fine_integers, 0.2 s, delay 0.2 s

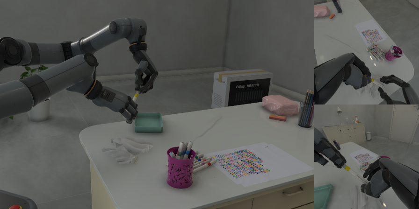R 516 290 172, 6 66 -75, 99 -13 -3, 19, tips 17 30 123, 25 66 124, 6 66 124, -14 66 121. L 530 365 238, -13 -66 -74, -68 -49 55, 0, tips 17 -40 123, 24 -53 124, 6 -56 125, -14 -43 57. Camera 955 -645 557, -32 89 -33, 94 34 3
51583,28988,17247,-19290,-16768,-6991,1903,1703,3020,12258,2522,6552,12388,560,6595,12410,-1432,6646,12120,53003,36491,23819,22277,-9429,1950,0,1747,-3961,12311,2404,-5305,12374,560,-5610,12474,-1357,-4304,5653

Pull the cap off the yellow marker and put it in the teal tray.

51554,29014,17215,-19283,-16766,-6991,1322,1699,3211,12394,2524,6104,12464,560,6114,12466,-1304,5741,12126,53003,36493,23819,22272,-9432,1947,0,1838,-5379,11805,2407,-4726,12155,560,-4668,12037,-1349,-4312,5655
